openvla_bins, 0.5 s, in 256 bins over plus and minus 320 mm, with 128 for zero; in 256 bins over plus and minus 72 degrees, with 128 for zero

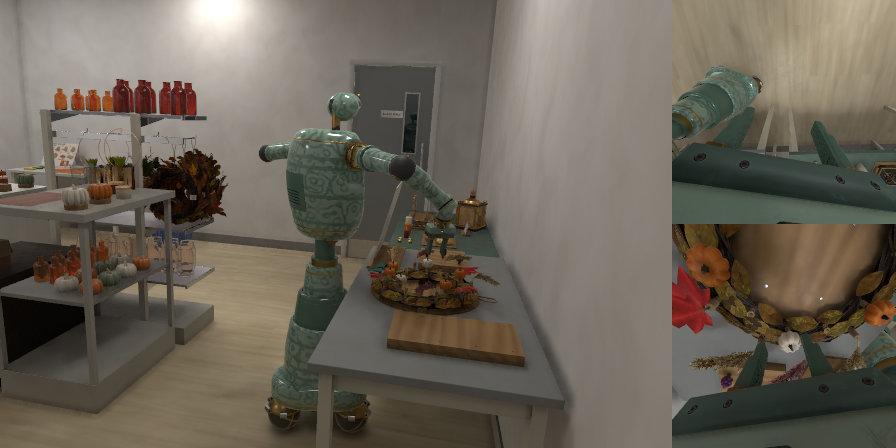R 408 112 2008, -11 89 45, -97 0 -25, 48. L -117 -253 2767, -4 98 22, 45 -17 87, 80. Base. Camera 683, 4 -98 -22

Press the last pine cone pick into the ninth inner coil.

148 117 183 129 128 128 111 128 128 128 128 128 128 185 128 128 128
